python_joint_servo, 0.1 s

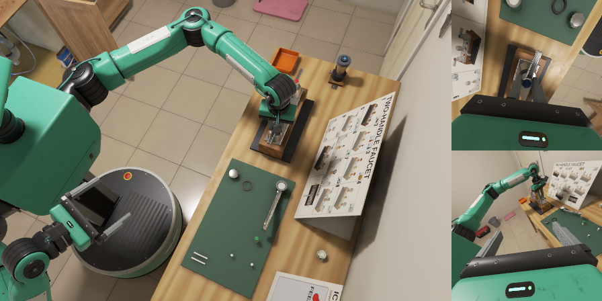R joints 62 39 -24 142 -92 70 34, 387 -55 1181, 27 90 -35, 91 -36 -22, 110. L joints 97 55 -95 82 -86 91 -55, 659 413 950, 1 -1 -100, -99 -13 -1, 23. Torso joints 558. Base. Camera 798 -145 1937, -24 38 -90, 91 40 -7
right.servo_j([1.079, 0.674, -0.424, 2.470, -1.598, 1.230, 0.591])
right.gripper.move(0.110)
left.servo_j([1.695, 0.954, -1.652, 1.426, -1.500, 1.586, -0.966])
left.gripper.move(0.023)
torso.move(0.558)
base.move(0.000, 0.000, 0.000)

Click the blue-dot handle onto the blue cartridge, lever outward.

right.servo_j([1.081, 0.671, -0.427, 2.464, -1.599, 1.231, 0.589])
left.servo_j([1.674, 0.952, -1.659, 1.424, -1.505, 1.565, -0.966])
left.gripper.move(0.000)
torso.move(0.557)
